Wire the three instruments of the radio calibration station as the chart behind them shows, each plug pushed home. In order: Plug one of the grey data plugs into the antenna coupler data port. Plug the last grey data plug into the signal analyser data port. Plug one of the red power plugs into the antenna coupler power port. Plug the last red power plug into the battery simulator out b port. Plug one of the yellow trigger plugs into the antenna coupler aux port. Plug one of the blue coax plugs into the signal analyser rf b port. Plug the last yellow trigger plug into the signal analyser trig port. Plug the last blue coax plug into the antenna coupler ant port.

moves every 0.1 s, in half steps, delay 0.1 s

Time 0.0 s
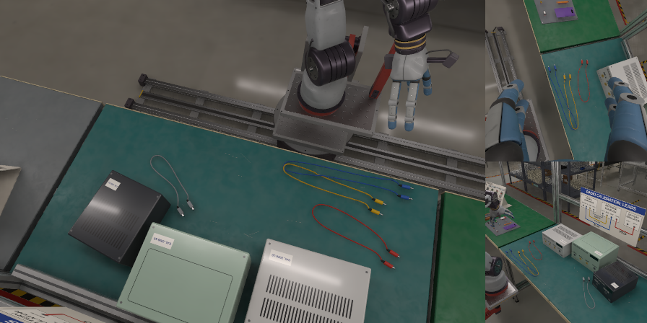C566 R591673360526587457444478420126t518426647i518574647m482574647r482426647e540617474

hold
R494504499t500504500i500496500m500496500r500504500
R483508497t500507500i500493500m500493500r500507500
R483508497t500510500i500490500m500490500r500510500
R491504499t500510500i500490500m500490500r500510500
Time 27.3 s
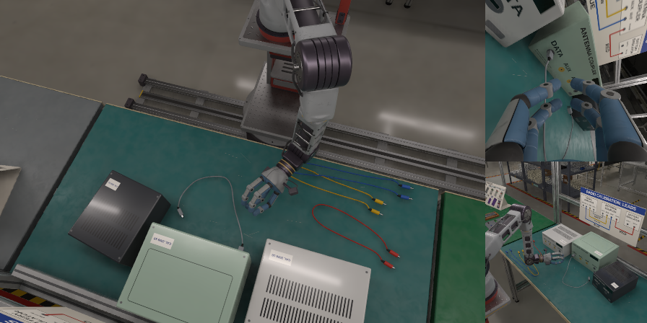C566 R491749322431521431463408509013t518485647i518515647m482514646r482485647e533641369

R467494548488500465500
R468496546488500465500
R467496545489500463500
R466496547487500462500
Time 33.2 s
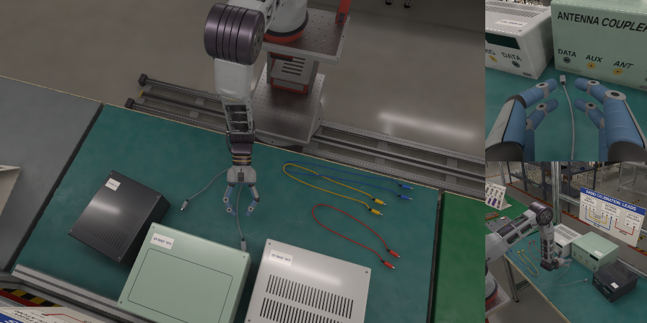C566 R484753317496551414400493500026t518479647i518521647m482521646r482479646e488627378

R509520436503490502500
R507522448502494501500
R504520461
R503516471500498500500
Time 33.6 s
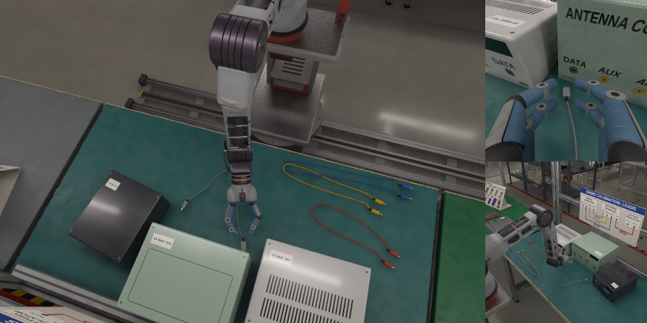C566 R485758304501553415401491494026t518479647i518521647m482521646r482479646e490631375

R502508485
hold
R500500500
hold
hold
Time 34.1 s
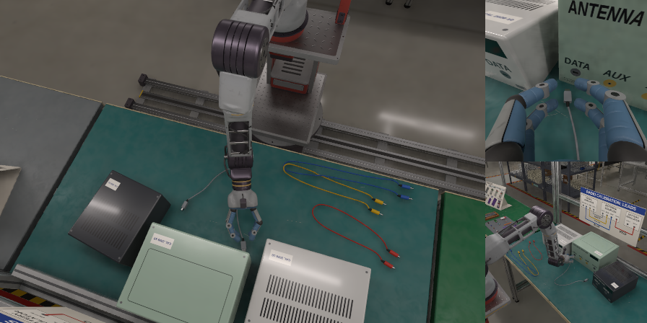C566 R485759302502553415401491493026t518479647i518521647m482521646r482479646e491634374

R500500500
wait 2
R495510497499500495500t500503500i500497500m500497500r500503500
R491520495497500489500t500504499i500494498m500496499r500505499
R491526495495500488500t500511496i500484494m500485495r500515495
R496524495497498489500t500501500i500499500m500499500r500501500
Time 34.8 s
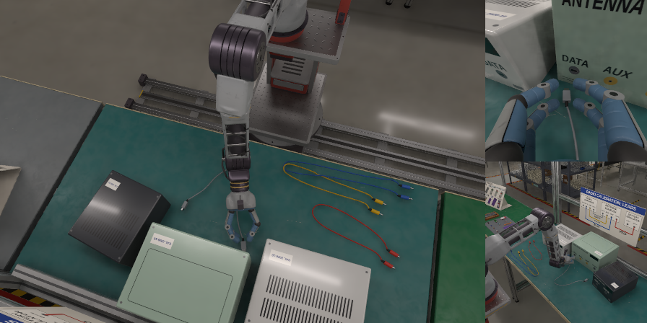C566 R484762301504551414400496493019t518483646i518517646m482518646r482482646e489637374

R498524496t500504499i500495499m500495499r500505499
R499518497499500497500t500495502i500507503m500506503r500494503
R501512498
R500504500
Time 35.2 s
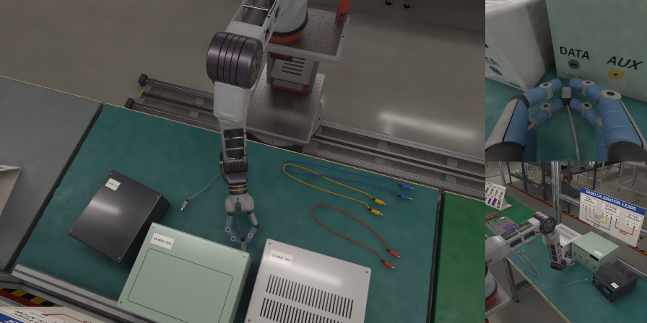C566 R484766300506550414400500493014t518485646i518514645m482515646r482485646e487642374

hold
Rt500501500i500499500m500499500r500502500
Rt500504500i500496500m500495500r500505500
Rr500505500
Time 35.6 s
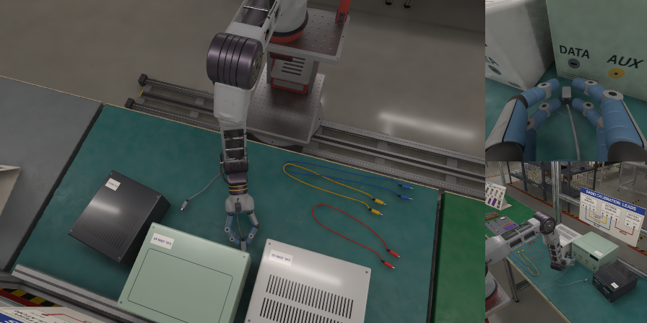C566 R484766300506550414400500493018t518483646i518517646m482517647r482483647e487643374

Rt500504500i500496500m500495500r500505500
Rt500504500i500496500m500495500r500505500
Rt500504500i500496500m500495500r500505500
Rt500504500i500496500m500495500r500505500
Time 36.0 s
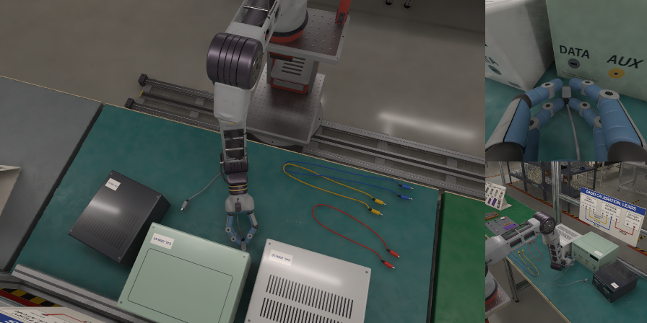C566 R484766300506550414400500493008t518488646i518512646m482511647r482489647e487643374

Rt500504500i500495500m500499499r500501499
Rt500504500i500495500m500500499r500501499
Rt500504500i500495500
Rt500504500i500495500
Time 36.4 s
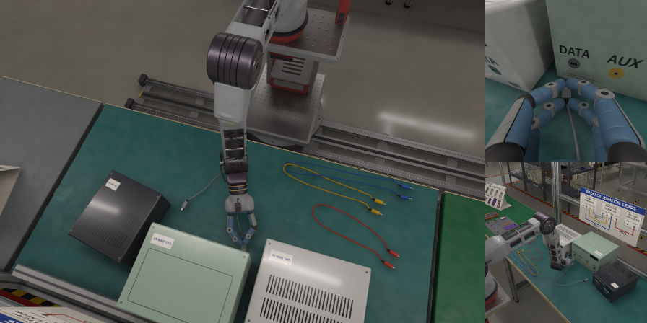C566 R484766300506550414400500493000t518493646i518507647m482510647r482490647e487643374

Rt500505500i500494500
Rt500506500i500493499
Rt500505498i500492496m500494498r500506498
Rt500517490i500474485m500477489r500523489
Rt500529480i500459469m500461474r500539474
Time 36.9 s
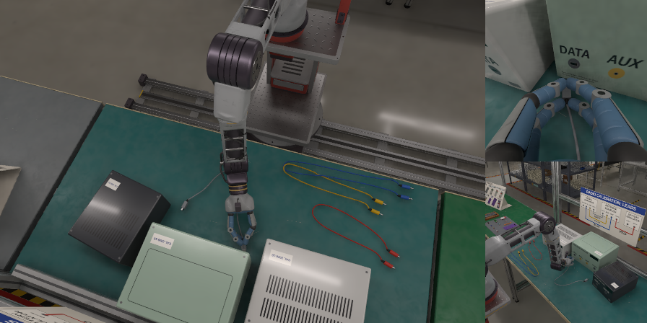C566 R484766300506550414400500493000t518495648i518506648m482510647r482490647e487643374

Rt500537472i500451455m500452460r500549459
Rt500535473m500452460
Ri500451456
hold
Rt500534474
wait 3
R500486500500502500500
R502474501497504501500
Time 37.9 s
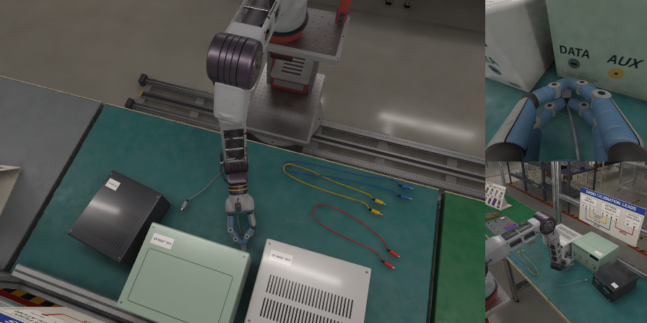C566 R484766300506550414400500493000t518497646i518506647m482510647r482491647e487643374

R503472502495514501500
R505480503491522499500
R508484502488528500500
R507484504487530502500
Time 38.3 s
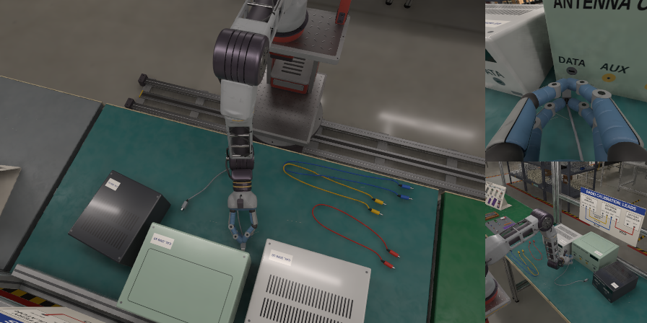C566 R485761301499547412400500501000t518497646i518506647m482510647r482491647e491639373

R509486505489530503500
R508488507489528503500
R509490505492522502500
R509492505493518500500
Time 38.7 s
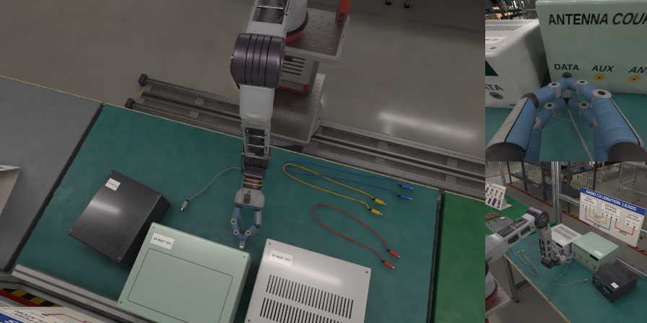C566 R485758302478539411403499523000t518497646i518506647m482510647r482491647e501640370

R507490504496514500500
R509492505497510501500
R505492503
hold
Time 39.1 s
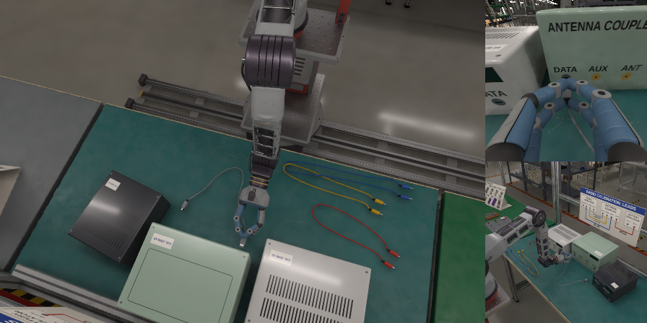C566 R487756303471537412405500532000t518497646i518506647m482510647r482491647e507639369

hold
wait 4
R499500497
R500502493
R499502490
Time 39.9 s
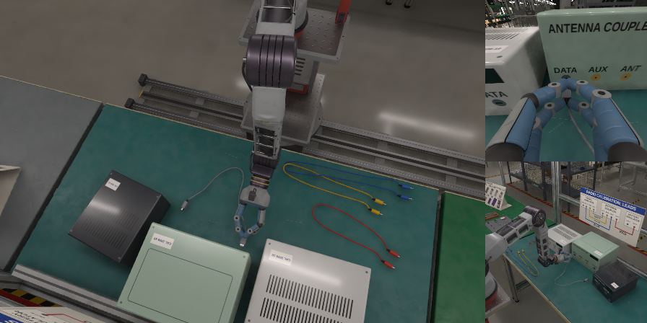C566 R487756302470537412405500532000t518497646i518506647m482510647r482491647e507639369

R497502489
R497502489
R497502489
R497502489498498499500
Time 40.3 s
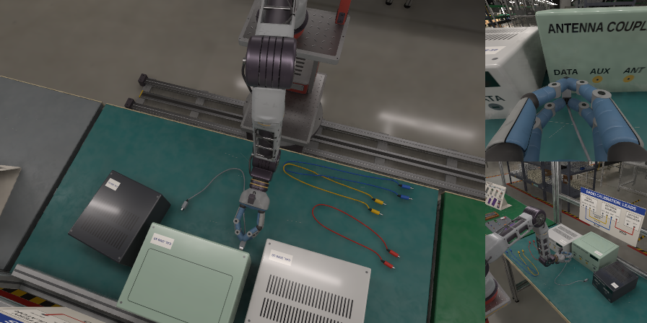C566 R486756300470537412405500532000t518497646i518506647m482510647r482491647e507640369

R496502491
R496502491
R497500489
R495500488
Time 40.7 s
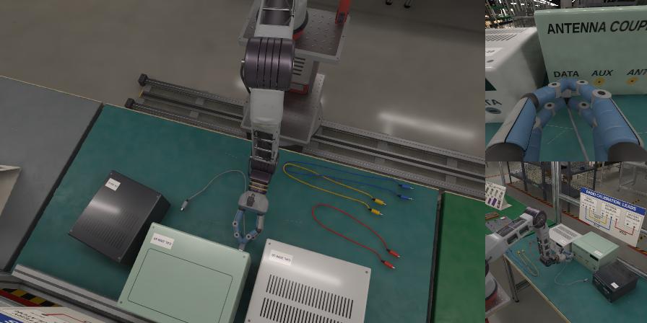C566 R486757298471536411405500531000t518497646i518506647m482510647r482491647e506641369

R496500491
R496500491
R497500489
R497498489
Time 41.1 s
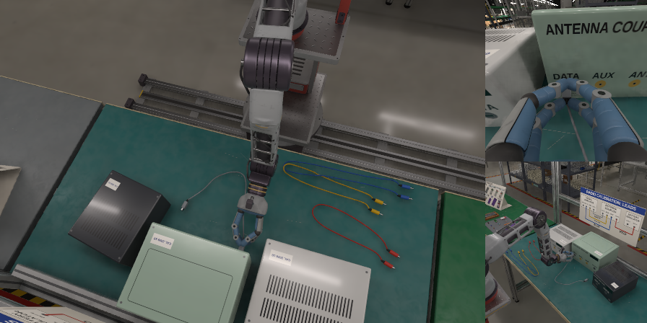C566 R485757296471536411405500531000t518497646i518506647m482510647r482491647e506641369

R496498486
R496496484
R494498483
R495496481
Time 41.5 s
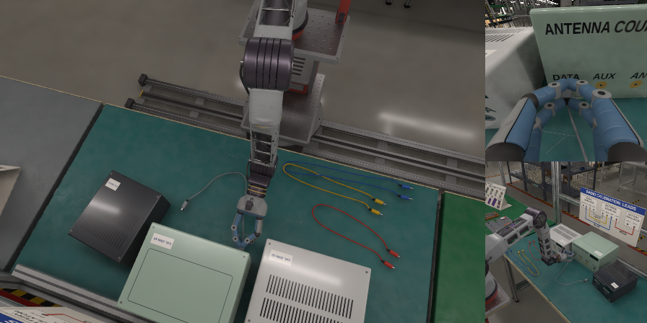C566 R485757295471537412405500531000t518497646i518506647m482510647r482491647e506641369

R494496478
R494494475
R500500500500500500500
hold
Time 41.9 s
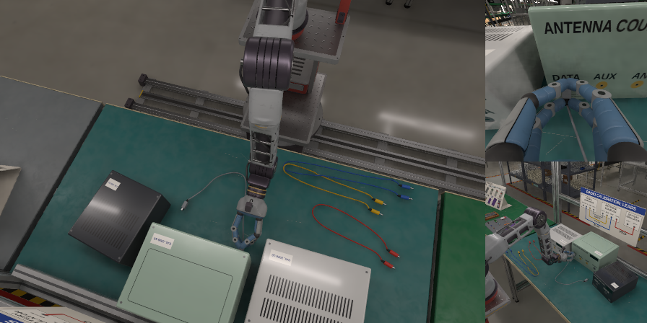C566 R484757295471538412405500531000t518497646i518506647m482510647r482491647e506641369

hold
hold
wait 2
R500502500
hold
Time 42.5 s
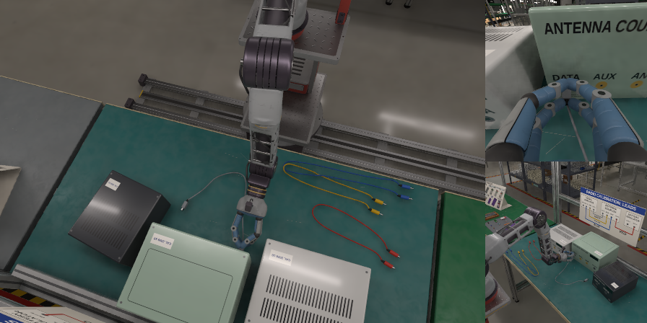C566 R484757295471538412405500531000t518497646i518506647m482510647r482491647e506641369

R501502503
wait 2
R501500503
R501496503499500502500
R502494501
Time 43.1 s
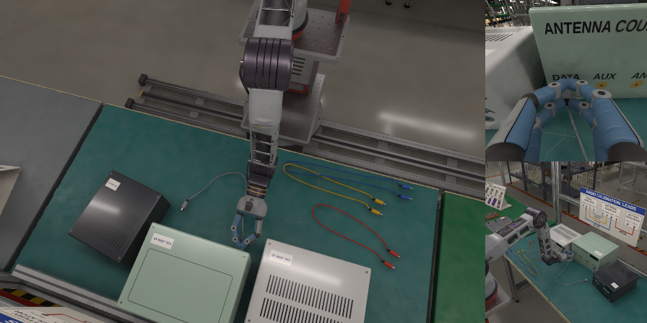C566 R484757295471537412405500531000t518497646i518506647m482510647r482491647e506641369

R499494497m500451459
R498496492
R497496489
R495494485
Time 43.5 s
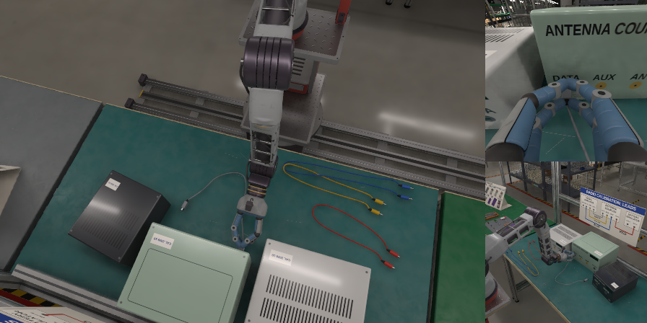C566 R484757295471537412405499531000t518497646i518506647m482510647r482491647e506641369

R495494481
R494494478
R493496480
R493496480
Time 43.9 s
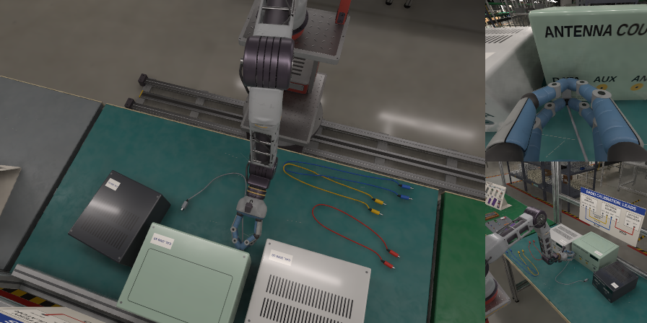C566 R484756294471538412405499531000t518497646i518506647m482511647r482491647e506640369

R494496475r500548459
R500500500500500500500
R500498500497500501500
hold
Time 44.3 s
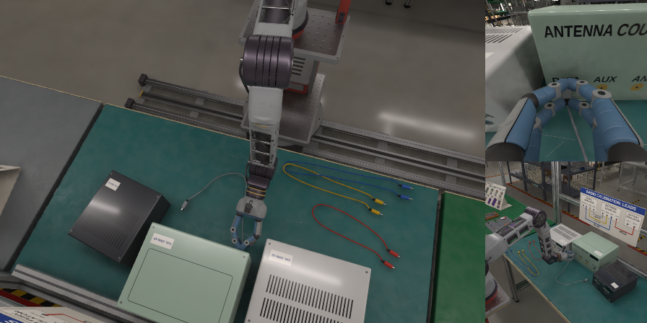C566 R484756294471539413405499531000t518497646i518506647m482510647r482491647e505640370

hold
hold
hold
R501496498497500501500
hold
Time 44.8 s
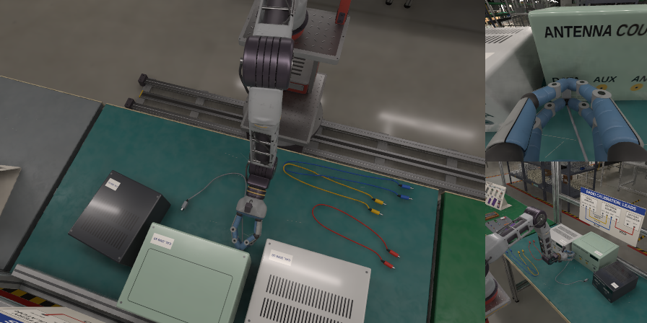C566 R484756294471538412405499531000t518497646i518506647m482510647r482491647e505640369

R500498500
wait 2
Rt500531478i500454462m500455465r500545464
Rt500515489i500473481m500471482r500528482
Rt500495498i500499496m500496496r500503496
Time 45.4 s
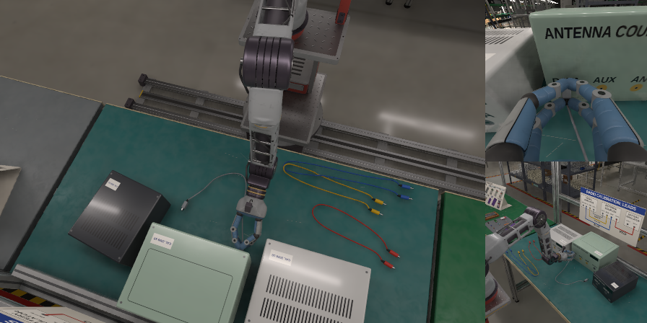C566 R484756294471537412405499531000t518497646i518506648m482510647r482491647e505641369

Rt500487500i500510499m500506499r500493499
Rr500492500
R502500501t500493502m500507501r500492501
Rm500503501r500497501
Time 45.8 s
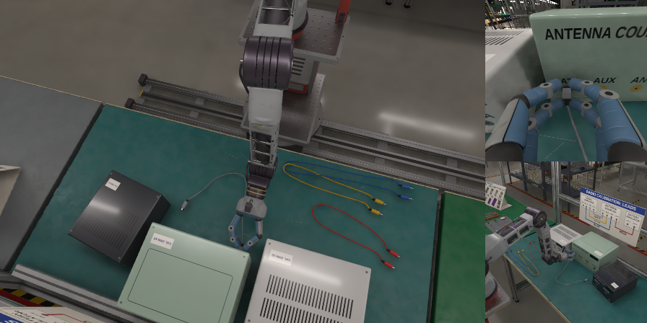C566 R484756294471537412405499531013t518485646i518513646m482515646r482485646e505641369

hold
Rm500499500
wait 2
R503482515t500497500i500504500m500503500r500497500
R504464533t500495500i500505500m500505500r500495500
R502456559500502500500i500505500
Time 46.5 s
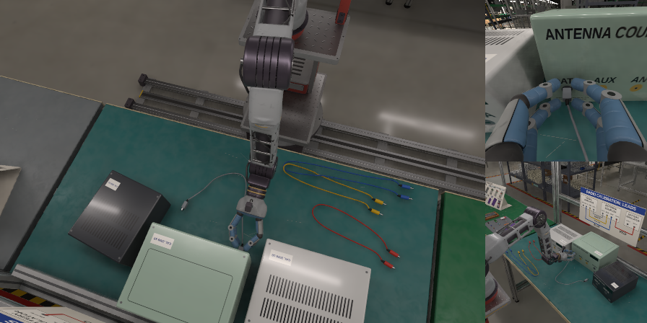C566 R484755295471537412405499531017t518484647i518516646m482516647r482483647e506639370

R497464581504504500500
R491474599506504501500
R485482605507504500500
R480492606507504500500
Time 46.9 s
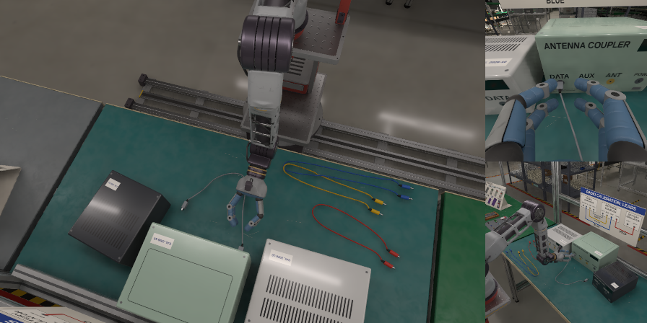C566 R484747311469539413405498533026t518479647i518521647m482521647r482479647e505629373

R472494604509506501500
R453500588508506502500
R433502567509506501500
R414508524509506501500
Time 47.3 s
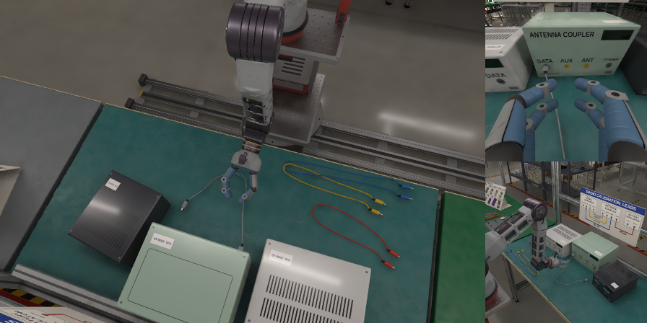C566 R478746331466544417407496536026t518479647i518521647m482521647r482479647e497624376

R405510484509504501500
R400518465509504501500
R399524471509504501500
R407532490507504500500
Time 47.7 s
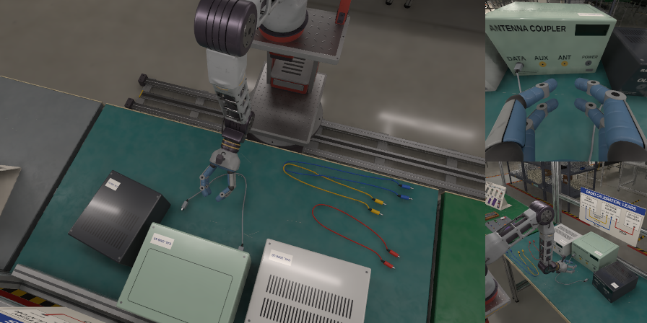C566 R460748332464549420408494538026t518479647i518521647m482521647r482479647e483624381

R416536509506504501500
R432534521504504500500
R447530527
R462524526
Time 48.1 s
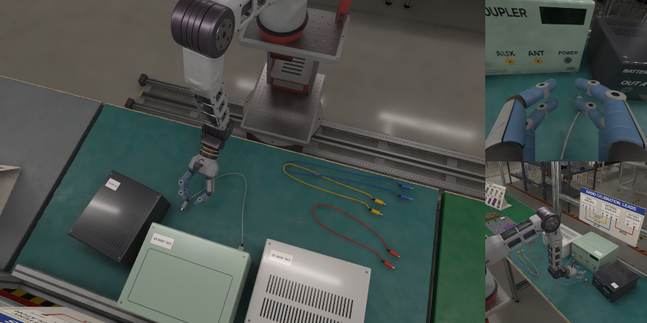C566 R444754331462551423409492540026t518479647i518521647m482521647r482479647e470629385

R472518521
R487510511
hold
hold
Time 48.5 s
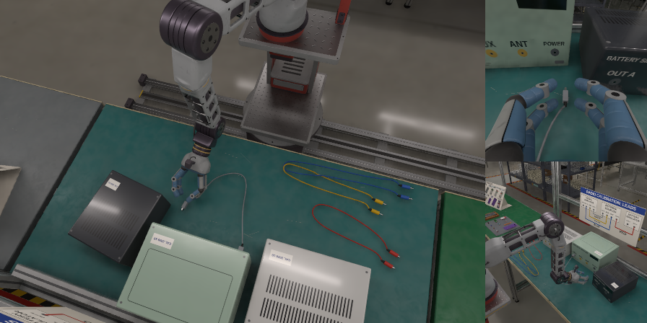C566 R437759336461552424409492541026t518479647i518521647m482521647r482479647e464632388

hold
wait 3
R497512494502500501500t500503500i500497500m500497500r500503500
R495526485t500506498i500493498m500492498r500508497
R496534486t500502500i500499500m500499500r500502500
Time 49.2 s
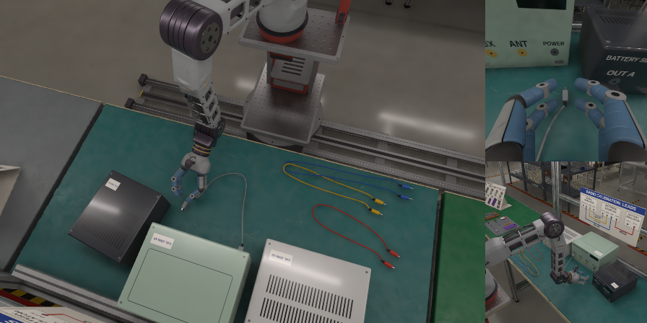C566 R436760336461552424409492541025t518480647i518521647m482521647r482479647e464633388

R498532492t500502499i500497499m500497499r500503499
R498526496t500499501i500501501m500502501r500498501
R499520497
hold
